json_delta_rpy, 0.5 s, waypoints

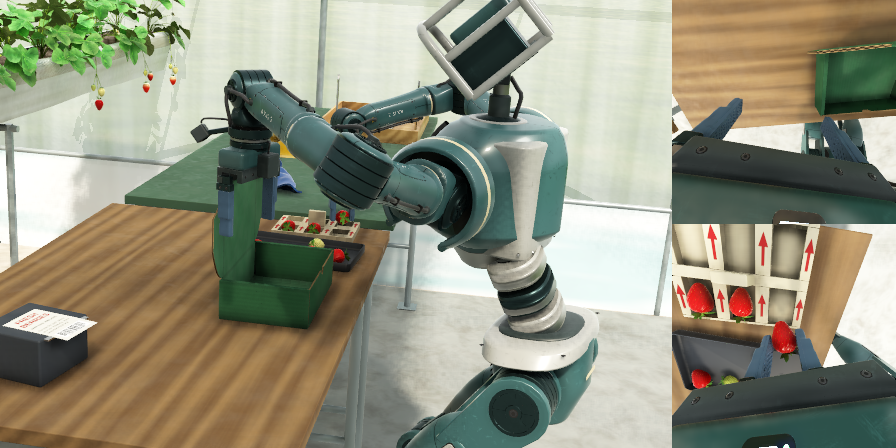R 439 -218 66, 0 1 -100, -78 -62 0, 32. L 301 379 217, 0 0 -100, 0 -100 0, 110. Base. Camera -493 1601 643, 44 -85 -28, -88 -48 5

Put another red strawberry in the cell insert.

{"right": {"position": {"x": 16.1, "y": -24.1, "z": -36.7}, "rotation": {"roll": -0.5, "pitch": -0.1, "yaw": -19.6}, "grip": 0.28}, "left": {"position": {"x": 0.0, "y": -0.1, "z": -0.1}}, "base": {"forward": -0.1, "left": 0.3, "turn_left": 0.0}}
